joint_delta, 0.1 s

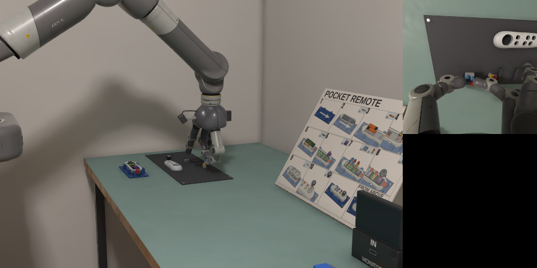R joints 2 50 10 80 -22 58 -93, 705 63 38, 0 5 -100, 7 100 5, 13, tips 0 -20 158, 30 115 165, 0 16 160, -30 114 166. Torso joints 713. Camera 79 -1279 404, 40 90 -19, 91 -41 -1

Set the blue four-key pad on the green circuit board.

R472446478579551467654487t500502499i500498501m500498499r500500500
